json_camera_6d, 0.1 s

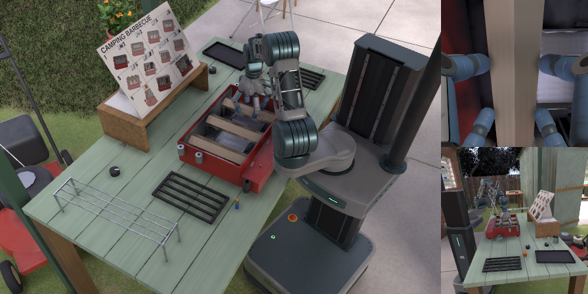R 126 -167 1635, 1 70 72, -97 18 -17, 82, tips 0 -51 158, 50 0 158, 0 50 158, -50 0 158. Base. Camera 1167, -1 -69 -72
{"arm": {"position": [0.126, -0.167, 1.635], "rotation": [0.247, 0.693, -0.677, -0.969, 0.182, -0.167], "gripper": 0.082, "thumb": [0.000, -0.051, 0.158], "index": [0.050, 0.000, 0.158], "middle": [0.000, 0.050, 0.158], "ring": [-0.050, 0.000, 0.158]}, "base": [0.000, 0.000, 0.000]}

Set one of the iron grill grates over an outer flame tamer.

{"arm": {"position": [0.126, -0.167, 1.634], "rotation": [0.247, 0.693, -0.677, -0.969, 0.181, -0.168], "gripper": 0.083, "thumb": [0.000, -0.051, 0.157], "index": [0.052, 0.000, 0.158], "middle": [0.000, 0.051, 0.158], "ring": [-0.051, 0.000, 0.158]}, "base": [0.000, 0.000, 0.000]}
